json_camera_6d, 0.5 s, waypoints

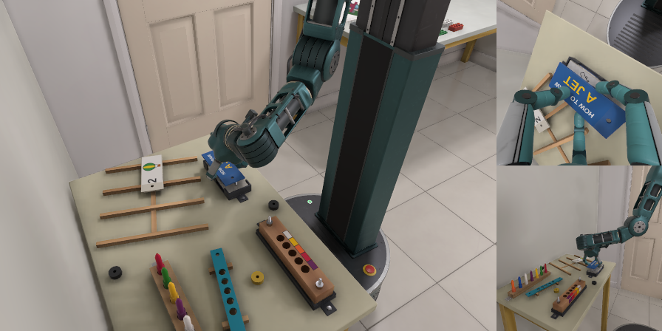R -66 -8 945, -22 39 90, 45 86 -26, 52, tips 0 -25 149, 33 19 152, -34 19 152. Base. Camera 678, -1 -75 -66
{"arm": {"position": [-0.066, -0.008, 0.945], "rotation": [0.866, -0.342, 0.364, 0.447, 0.857, -0.257], "gripper": 0.052, "thumb": [0.000, -0.025, 0.149], "index": [0.033, 0.019, 0.152], "middle": [-0.034, 0.019, 0.152]}, "base": [0.000, 0.000, 0.000]}

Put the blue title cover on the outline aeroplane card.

{"arm": {"position": [-0.058, -0.003, 0.952], "rotation": [0.871, -0.337, 0.358, 0.438, 0.863, -0.252], "gripper": 0.037, "thumb": [0.000, -0.025, 0.148], "index": [0.016, 0.009, 0.147], "middle": [-0.016, 0.009, 0.147]}, "base": [0.000, 0.000, 0.000]}
